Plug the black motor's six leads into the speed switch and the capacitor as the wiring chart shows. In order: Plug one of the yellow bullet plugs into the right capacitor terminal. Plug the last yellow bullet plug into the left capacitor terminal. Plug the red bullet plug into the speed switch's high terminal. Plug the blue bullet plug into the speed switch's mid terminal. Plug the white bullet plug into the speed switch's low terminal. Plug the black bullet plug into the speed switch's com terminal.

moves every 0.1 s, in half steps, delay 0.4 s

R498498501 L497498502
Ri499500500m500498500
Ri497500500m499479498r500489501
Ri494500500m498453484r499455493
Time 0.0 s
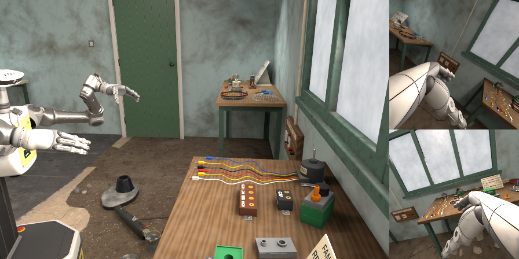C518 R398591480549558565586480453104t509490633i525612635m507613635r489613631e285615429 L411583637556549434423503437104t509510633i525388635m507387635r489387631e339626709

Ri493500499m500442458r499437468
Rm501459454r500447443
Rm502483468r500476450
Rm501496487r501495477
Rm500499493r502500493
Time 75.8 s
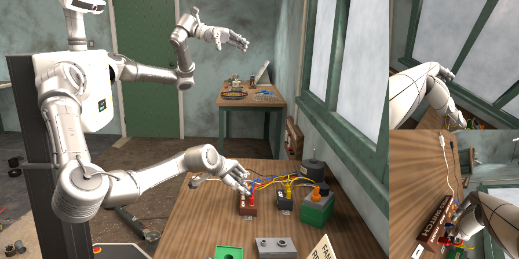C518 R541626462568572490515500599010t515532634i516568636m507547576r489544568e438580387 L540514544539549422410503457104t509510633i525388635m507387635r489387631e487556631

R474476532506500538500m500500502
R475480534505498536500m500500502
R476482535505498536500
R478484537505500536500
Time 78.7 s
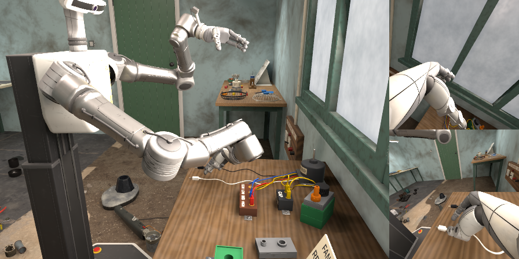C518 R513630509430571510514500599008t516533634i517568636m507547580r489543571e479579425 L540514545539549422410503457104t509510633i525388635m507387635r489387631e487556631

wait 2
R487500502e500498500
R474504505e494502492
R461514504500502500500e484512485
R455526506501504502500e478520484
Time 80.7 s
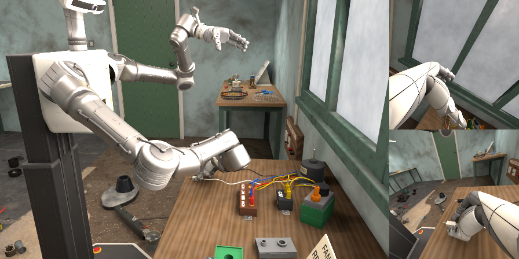C518 R503638510430570512517500599008t516533634i517568636m507547580r489543571e474584421 L540514545539549422410503457104t509510633i525388635m507387635r489387631e487556631

Rt501514495i503484494m500500498r500500499
Rt503529487i506470484m500500496r500500497
Rt504532486i506470484
R498494501t503524491i504479490m500500497r500500497
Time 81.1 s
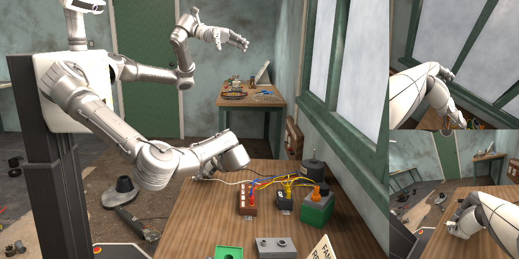C518 R503638510430570512516500599001t516537635i517563636m507547580r489543571e474584421 L540514545539549422410503457104t509510633i525388635m507387635r489387631e487556631

R500486500t502519493i503484493m500500497r500500497
R504468495501500494500t502519493m500500497r500500497
R504454489498500487500t502518494m500500497r500500497
R510448483496500475500t502518494m500500497r500501497
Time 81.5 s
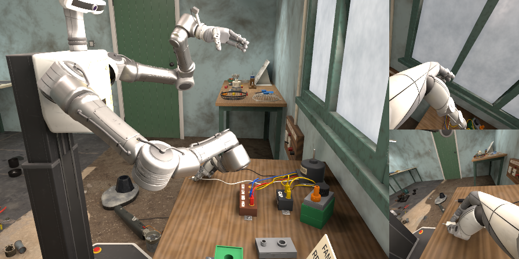C518 R502638510430570512516500599000t516538634i518559635m507547577r489543568e474584421 L540514545539549422410503457104t509510633i525388635m507387635r489387631e487556631

R514448479496500468500t502518494m500500497r500501497
R518452477496502465500t502518494m500500497
R521458474495502464500t502522492i503479491m500500497r500501498
R521464472494500462500t502521492i503480491m500501497
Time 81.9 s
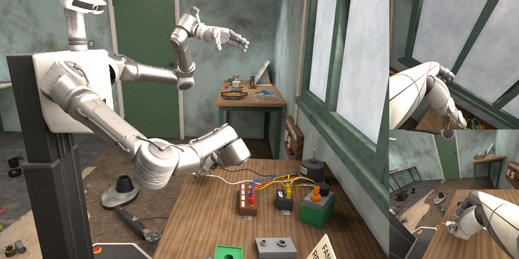C518 R504631509435575511516500599000t517538634i518560635m507548573r489543564e473579416 L540514545539549422410503457104t509510633i525388635m507387635r489387631e487556631

R523468470495500464500t502518494i501482493r500501499
R524470469495500464500t502517494r500502499e485472466
R524472469497502462500t502518494e483474468
R524476469497502462500t502518494
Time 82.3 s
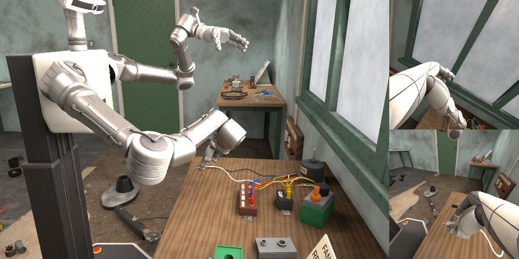C518 R510622503459591508517499599000t517538634i520560635m507548569r489545561e471571407 L540514545539549422410503457104t509510633i525388635m507387635r489387631e487556631

R526480468494500462500t503520492i504480491
R528482467494500462500t502518493i503482492
R528486467495502464500t502518494
R528488467495502464500t503520493i503480492
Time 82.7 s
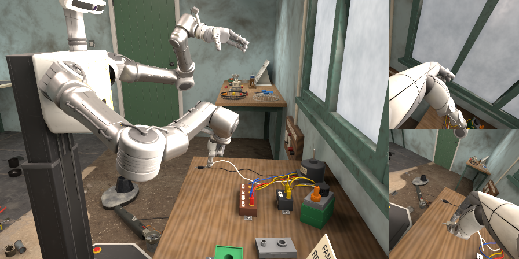C518 R517616496486599506518497598000t517538634i517561636m507549568r489547560e466565399 L540514545539549422410503457104t509510633i525388635m507387635r489387631e487556631

R530490467494500462500t503524490i504476489
R530494467494500462500t503520493i503480492
R530498467494502462500t503523490i499476488
R530502467496502461500t504527488i499472485
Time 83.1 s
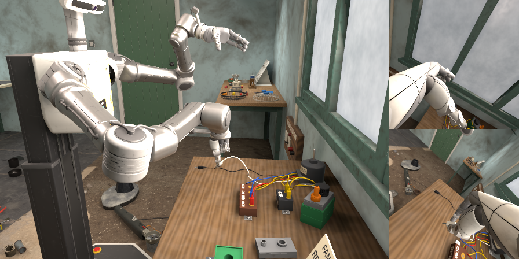C518 R525612488518598501517496598000t517538634i519561635m507549568r489547560e461564393 L540514544539549422410503457104t509510633i525388635m507387635r489387631e487556631

R530506467496502461500t505530486i500469483
R530514467494502462500t506534483i505466480
R532520469495500464500t507538480i507463478
R531528472497500470500t507538480
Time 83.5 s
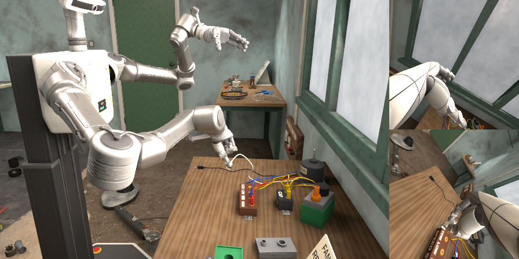C518 R534612480545589497517495598000t517539634i520560635m507549568r489547560e453568389 L540514544539549422410503457104t509510633i525388635m507387635r489387631e487556631

R528534477498502477500t507537480
R521532484498502487500t507537480
R512526493t507537481
R506516498t506534483i507465480
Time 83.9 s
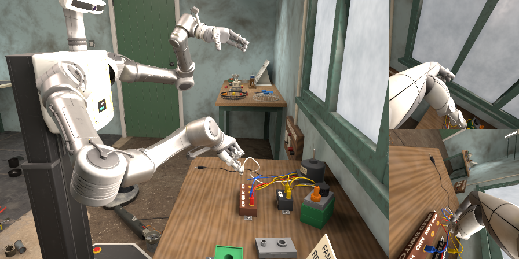C518 R541615474564576494516494599000t517539633i518560635m507549568r489547560e445577389 L540514544539549422410503457104t509510633i525388635m507387635r489387631e487556631

R500510500t505527488i505472486m500501499r499500499
Rt504519493i503480491m500501498
Rt504517494i503482493m500500499
Rt504517494
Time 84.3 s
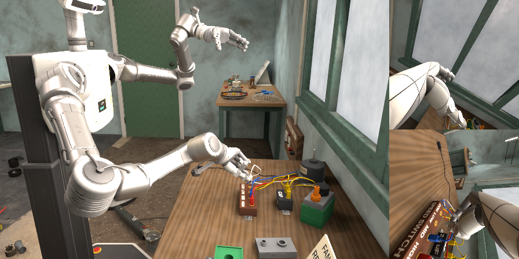C518 R546621470570571493516494599000t517539633i518560635m507549568r489547560e444582391 L540514544539549422410503457104t509510633i525388635m507387635r489387631e487556631

R498498501t504517494i503482493m500499501
hold
hold
hold
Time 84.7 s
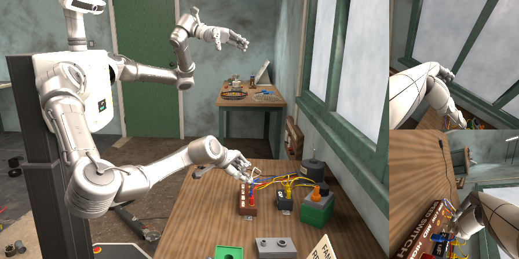C518 R546622470570571493516494599000t517539634i518561635m507549566r488547559e443583391 L540514544539549422410503457104t509510633i525388635m507387635r489387631e487556631

R498508501499500498500
R500516503
R500516503
R500512500
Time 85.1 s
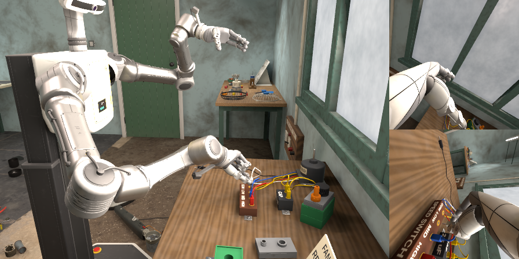C518 R546622470570571493516494599000t517539634i517561635m507548567r488547559e443583391 L540514544539549422410503457104t509510633i525388635m507387635r489387631e487556631

R500508500
R501506502
hold
Rt505519493i504480492r501500501
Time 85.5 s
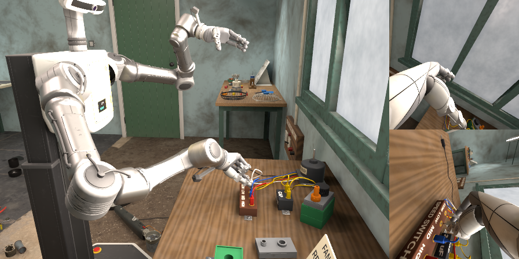C518 R546626471570571492516495599000t517539634i517561635m507548567r488547559e443585392 L540514544539549422410503457104t509510633i525388635m507387635r489387631e487556631

Rt505523491i505476489
Rt505527488i505472486
Rt506531486i505468483
Rt506534483i507466481
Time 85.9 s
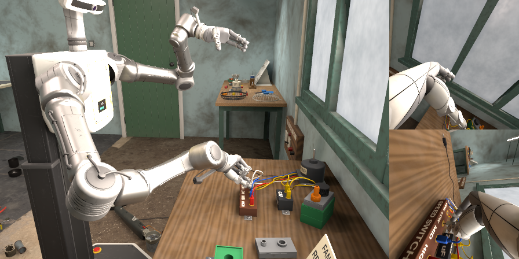C518 R547626471571570492516495599000t517539634i518561636m507548567r489547559e443585393 L540514544539549422410503457104t509510633i525388635m507387635r489387631e487556631

R498500501t507538480i508463477
R498506501t507537481i508463478
R499512498t507537481
R498516497t507537481
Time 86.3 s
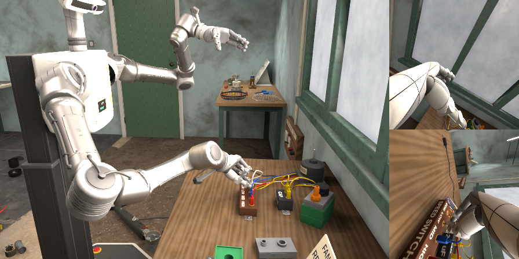C518 R547627471571570492516495599000t517539634i517560635m507548567r489547560e443585393 L540514544539549422410503457104t509510633i525388635m507387635r489387631e487556631

R499516498
R499518498
R499518498
R500520497
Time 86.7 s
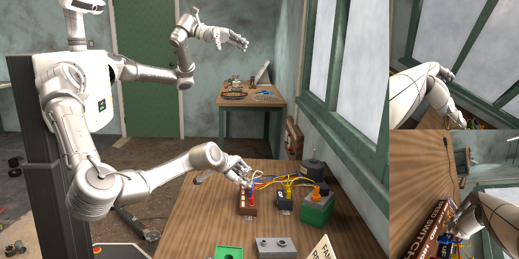C518 R547628471571570492516495599000t517539633i517561635m507548567r489547560e443586393 L540514545539549422410503457104t509510633i525388635m507387635r489387631e487556631

R500518497
hold
hold
R499508498
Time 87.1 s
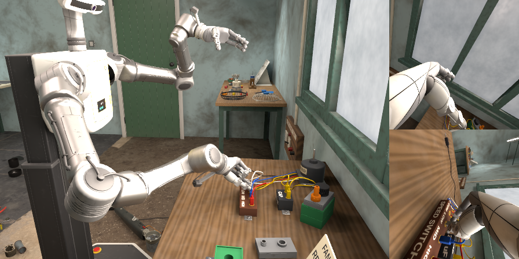C518 R546629471571570492516494599000t517539633i517560635m507548567r489547560e442587393 L540514545539549422410503457104t509510633i525388635m507387635r489387631e487557631

R499504498
R499500498
R500498500
hold
hold
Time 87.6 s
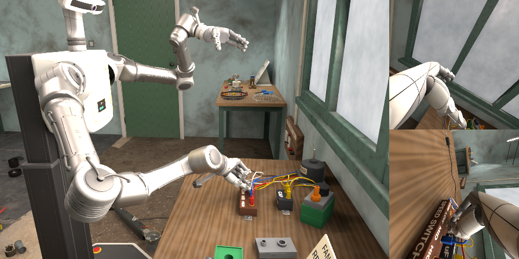C518 R546629471571570492516494599000t517539633i517561635m507548567r489547560e442587393 L540514545539549422410503457104t509510633i525388635m507387635r489387631e487557631

Rt503520492i504480491
R498500501t500499500i500499500
R498502501i499500500
R498504501i497501500
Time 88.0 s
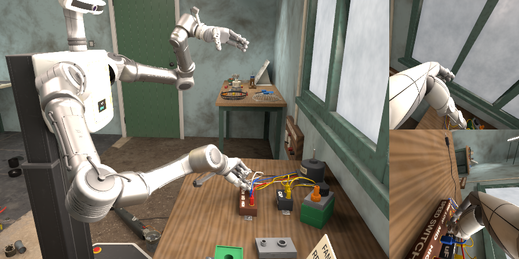C518 R546629471571570492516495599000t517539633i517560635m507548567r489547560e442587393 L540514544539549422410503457104t509510633i525388635m507387635r489387631e487556631

R496500501t500500499i499501500
R490494503i499501499
R479486506t499497500i498504499
R470476510500498503500t499496500
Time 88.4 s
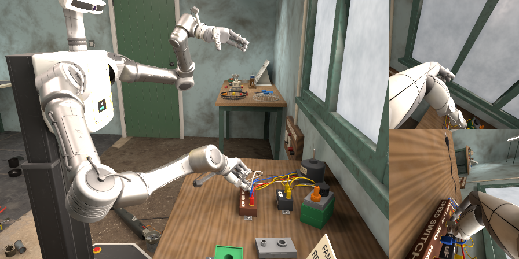C518 R547629471571570492516495599002t516537634i518562636m507548567r489547560e442587393 L540514544539549422410503457104t509510633i525388635m507387635r489387631e487556631

R462464523501498514500t500497500m500500502r500499503
R456458535503500528500t500499500m500499507r500499505
R460464540505500534500t500500501m500499505r500499506
R470472540505498536500i500501500m500499508r500499506
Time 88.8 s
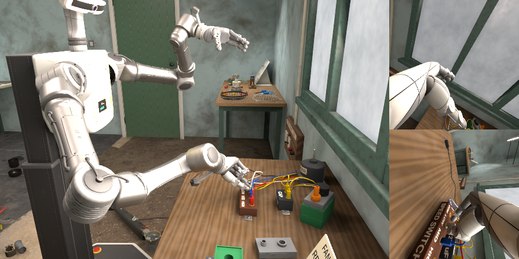C518 R543627472570571493516495599007t516534633i517566635m507548567r489547560e441586392 L540514544539549422410503457104t509510633i525388635m507387635r489387631e487556631

R476476541506498538500r500499505
R475478544506500538500m500500505r500498504
R478480547505498536500
R482482549505498536500m500500502
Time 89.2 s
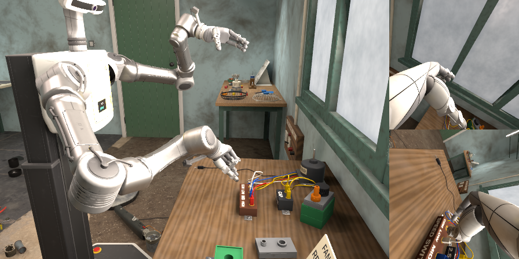C518 R533620481549587496516496599008t516533634i517568635m507547575r489545568e449576391 L540514544539549422410503457104t509510633i525388635m507387635r489387631e487556631

R484486549505498536500m500500502r500500501
R484488549505500536500
R484490549505500536500
R487494550505498536500
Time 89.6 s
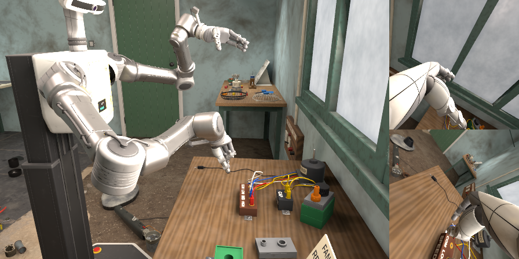C518 R528617491523597500517496599008t516533634i517568635m507547579r489543571e461569395 L540514544539549422410503457104t509510633i525388635m507387635r489387631e487556631

R488496551505498536500
R490498553505500536500
R491500552505500536500
R491502552505498534500
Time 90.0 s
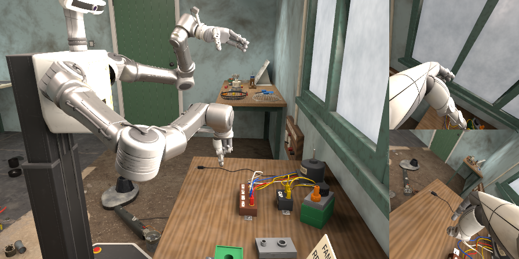C518 R525616501499600503517497599008t516533634i517568635m507547580r489544571e471566404 L540514544539549422410503457104t509510633i525388635m507387635r489387631e487556631

R491506552505498534500
R493508550506500535500
R494512549505500536500
R494518549504500535500
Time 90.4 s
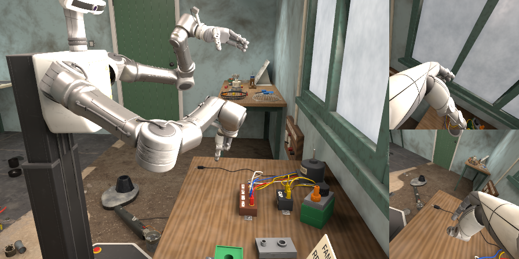C518 R522616513472596506516499599008t516533634i517568635m507547580r489544571e479567416 L540514545539549422410503457104t509510633i525388635m507387635r489387631e487556631

R494524549505500534500
R495530546504500532500
R494538539504500525500
R494542529502500516500
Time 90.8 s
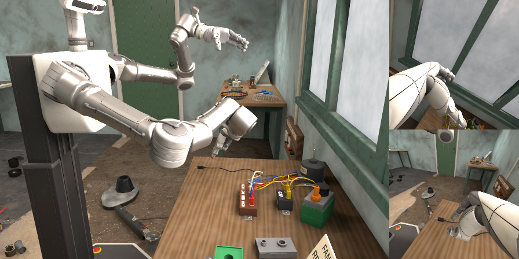C518 R520619524447584509516499599008t516533634i517568635m507547580r489544571e485572430 L540514545539549422410503457104t509510633i525388635m507387635r489387631e487556631

R495534516500500507500
R498522504
R499510498
hold
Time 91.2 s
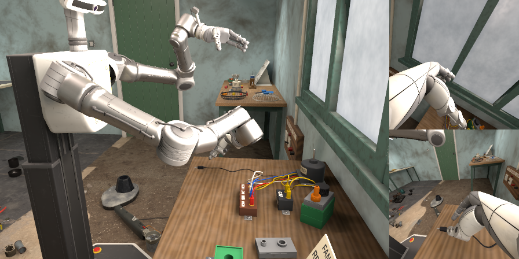C518 R518626533431571511516500599008t516533634i517568635m507547580r489544571e487578445 L540514545539549422410503457104t509510633i525388635m507387635r489387631e487556631

hold
hold
R478504501500496500500
R461512504500494500500
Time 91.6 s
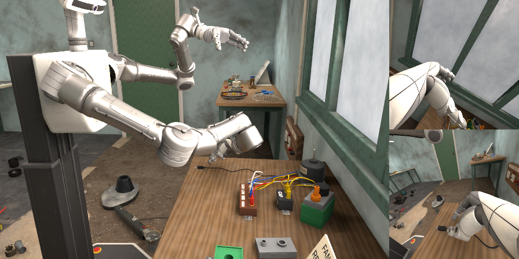C518 R518630534430571511516500599008t516533634i517568635m507547580r489544571e487579447 L540514545539549422410503457104t509510633i525388635m507387635r489387631e487556631

R456522505501494502500
R465528504501494502500
R478526501e496510508
R488522501
R494514499
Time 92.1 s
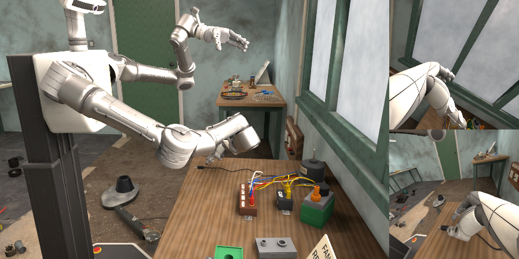C518 R513632535430571509513500599008t516533634i517568635m507547580r489544571e485582445 L540514545539549422410503457104t509510633i525388635m507387635r489387631e487556631

R496508498
hold
hold
hold
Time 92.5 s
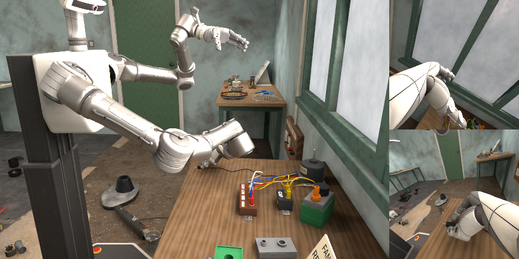C518 R509638535429570508511500599008t516533634i517568635m507547580r489544571e484584446 L540514545539549422410503457104t509510633i525388635m507387635r489387631e487556631

R497500500t500501500
Rt501504500i500496500
hold
Rt501505500i500496500
Rt501505500i501496500
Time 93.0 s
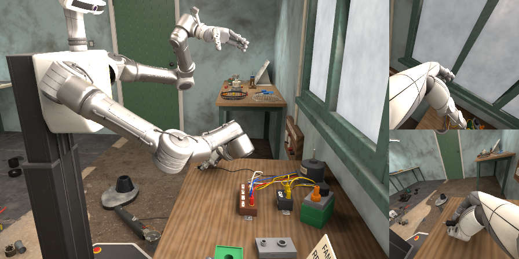C518 R509638535429570508511500599008t516534634i517568635m507547580r489544571e484584446 L540514545539549422410503457104t509510633i525388635m507387635r489387631e487556631

Ri501496500
Rt500501500i500499500
Rt501515495i502486495m500500499r500500498
R497494500t503530486i505472486m500500497r500500497
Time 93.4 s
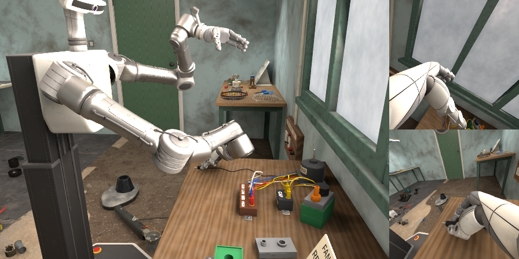C518 R509638535429570508511500599002t516537635i517564636m507547580r489544571e484584446 L540514545539549422410503457104t509510633i525388635m507387635r489387631e487556631

R496486498t505540478i508463478m500500496r500500497
R501468492501500494500t504532485i506469484r500500497
R505452484500500487500t502523490i504477489m500500497r500500497
R511446474498502477500t501516494i503483493m500500497r500500497
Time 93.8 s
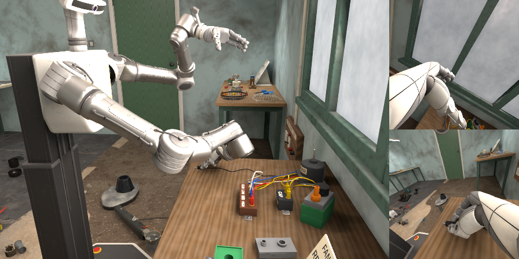C518 R509638535429570508511500599000t517540634i517562635m507547579r489544570e484584446 L540514545539549422410503457104t509510633i525388635m507387635r489387631e487556631

R513446468496502468500t502519493i503481492m500500497r500500497
R515452464497502462500t502519493m500500497r500501497
R516458461497502462500t502524490i503477489m500500497r500501497e495462444
R517464460497502462500t503528488i503474487m500500497r500501497e494460445
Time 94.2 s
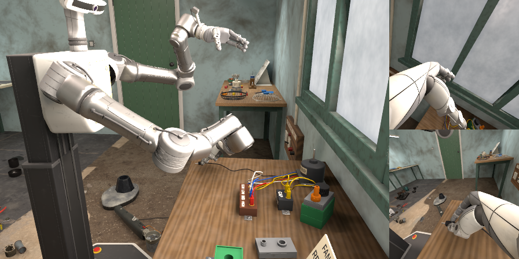C518 R511630532437577507511500599000t517540634i519562635m507547575r489544566e484580439 L540514545539549422410503457104t509510633i525388635m507387635r489387631e487556631

R520468457497502462500t504531485i503470484m500500497e489470448
R519472456495502464500t503527488i501474487m500501497r500501498
R519474456495502464500t504531486i504471485
R521478454497502462500t504530486r499502499
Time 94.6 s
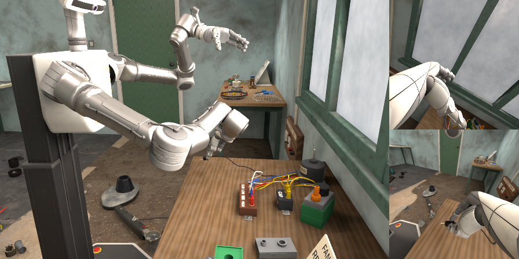C518 R517620522465594505513499599000t517540634i520561635m507547570r489545562e483571425 L540514545539549422410503457104t509510633i525388635m507387635r489387631e487556631

R521480454497502462500t503526489i503475489m500501499
R521482454495502464500t502518493i502483493r500501499
R524486455495502464500t502517494i502484494
R525490454497502462500
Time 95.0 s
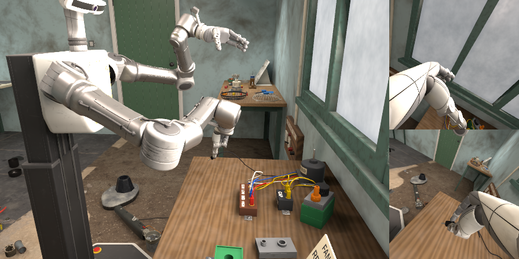C518 R522616514490599503514498599000t517540634i518561635m507548568r489546560e478567414 L540514545539549422410503457104t509510633i525388635m507387635r489387631e487556631

R525492454497502462500t503522491i504479491r500500501
R524494452496502461500t504526489i505475488
R524498455496502461500t504529487i505472486
R524504455496502461500t505533484i506469483
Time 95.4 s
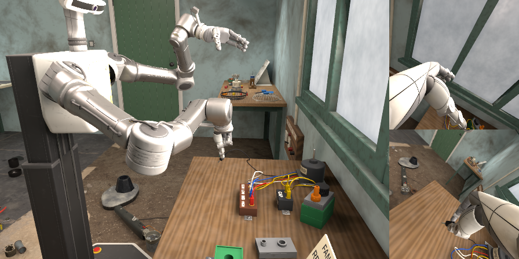C518 R529613503518598500515497599000t517539634i517562635m507549567r489547559e471566404 L540514545539549422410503457104t509510633i525388635m507387635r489387631e487556631

R527508452494502462500t505536481i507466480
R528512454496502461500t506538480i508464479
R528518457497502462500t506538480
R527528460497502470500t506537480
